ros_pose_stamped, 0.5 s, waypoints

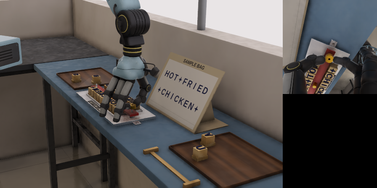R 394 -368 48, -2 1 -100, -98 19 2, 21, tips 0 -25 158, 30 101 174, 0 19 160, -30 100 173. Camera -701 -1039 535, 82 47 -33, 50 -87 0
pose: {position: {x: 0.3939, y: -0.3682, z: 0.0477}, orientation: {x: 0.636, y: -0.772, z: -0.011, w: 0.006}}
gripper: {position: 0.0206}
thumb: {thumb_x: 0.0000, thumb_y: -0.0249, thumb_z: 0.1577}
index: {index_x: 0.0303, index_y: 0.1006, index_z: 0.1739}
middle: {middle_x: 0.0000, middle_y: 0.0189, middle_z: 0.1598}
ring: {ring_x: -0.0303, ring_y: 0.1002, ring_z: 0.1733}

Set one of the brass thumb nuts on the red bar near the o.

pose: {position: {x: 0.3939, y: -0.3682, z: 0.0357}, orientation: {x: 0.636, y: -0.772, z: -0.011, w: 0.006}}
gripper: {position: 0.0060}
thumb: {thumb_x: 0.0000, thumb_y: -0.0215, thumb_z: 0.1565}
index: {index_x: 0.0303, index_y: 0.1002, index_z: 0.1741}
middle: {middle_x: 0.0000, middle_y: 0.0140, middle_z: 0.1577}
ring: {ring_x: -0.0303, ring_y: 0.1007, ring_z: 0.1731}
